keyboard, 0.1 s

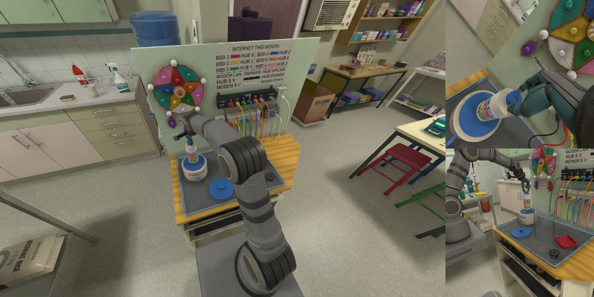R -168 503 574, 1 100 3, -42 -3 91, 15, tips 13 20 105, 13 58 106, 6 37 56. Base. Head -18 44. Camera 765, 0 69 72, 100 0 0

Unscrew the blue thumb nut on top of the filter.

> q12 x15 thumb -1 -1 0 index 0 2 0 middle 0 0 -1
